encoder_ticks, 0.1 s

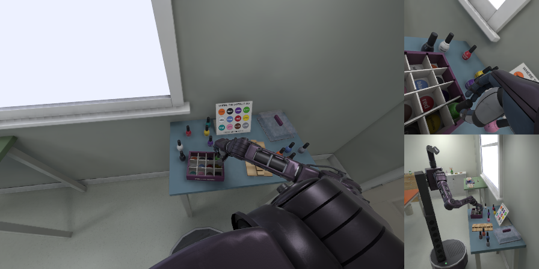R joints -7 51 -20 112 19 -51 39, 407 -275 83, 3 -1 -100, 100 0 3, 21, tips 13 23 104, 20 57 105, 5 56 105, -9 35 51, -18 34 47. Torso joints 804. Base. Camera 116 -37 717, 54 -27 -80, -46 -89 0
1971,2627,1815,3320,2268,1466,2497,21,13,23,104,20,57,105,5,56,105,-9,35,51,-18,34,47,804,0,0,2048

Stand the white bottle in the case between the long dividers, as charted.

2020,2620,1799,3336,2289,1421,2483,23,13,22,104,20,57,105,5,57,105,-9,34,54,-17,33,48,804,0,0,2048
